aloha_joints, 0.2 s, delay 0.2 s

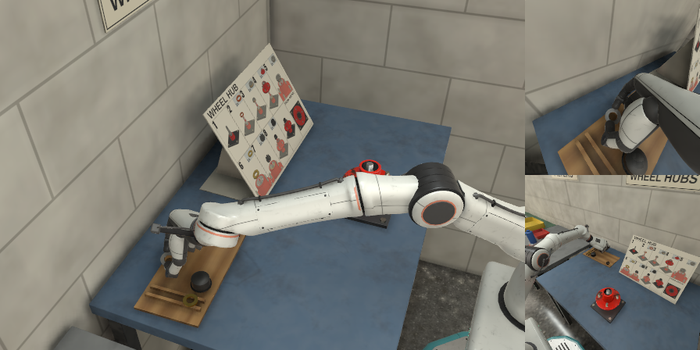R joints -27 52 51 -59 64 91, 877 293 35, 34 25 -90, 58 -81 -1, 18, tips 24 38 155, 25 90 156, 9 64 89, -14 60 80, -31 60 73. Torso joints 364. Base. Camera 263 965 1015, 36 -68 -64, -90 -44 -3
[-0.473, 0.910, 0.893, -1.028, 1.112, 1.593, 0.13, 0.024, 0.038, 0.155, 0.025, 0.090, 0.156, 0.009, 0.064, 0.089, -0.014, 0.060, 0.080, -0.031, 0.060, 0.073, 0.364, 0.000, 0.000, 0.000]

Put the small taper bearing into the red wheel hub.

[-0.454, 0.695, 1.106, -1.058, 1.151, 1.627, 0.02, 0.025, 0.044, 0.153, 0.026, 0.086, 0.154, 0.009, 0.064, 0.089, -0.015, 0.060, 0.080, -0.031, 0.060, 0.073, 0.364, 0.000, 0.000, 0.000]
